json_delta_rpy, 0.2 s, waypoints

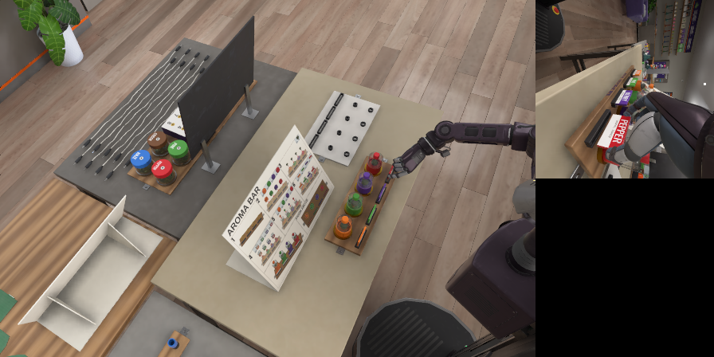R 495 -190 61, 60 32 -73, -43 90 4, 37, tips 12 6 105, 13 73 106, 5 38 52, -9 36 47, -18 36 42. Base. Camera 82 537 1201, 48 -27 -83, -59 -80 -8

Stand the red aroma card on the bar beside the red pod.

{"arm": {"position": {"x": -1.2, "y": -1.6, "z": -4.0}, "rotation": {"roll": 4.8, "pitch": 0.7, "yaw": -0.4}, "grip": 0.28, "thumb": {"thumb_x": 1.0, "thumb_y": 12.6, "thumb_z": 0.0}, "index": {"index_x": 0.6, "index_y": -12.7, "index_z": -0.2}, "middle": {"middle_x": 0.0, "middle_y": -1.0, "middle_z": 0.7}, "ring": {"ring_x": 0.7, "ring_y": -1.5, "ring_z": 0.6}, "little": {"little_x": 0.3, "little_y": 0.0, "little_z": -0.1}}, "base": {"forward": 0.1, "left": 0.0, "turn_left": 0.0}}
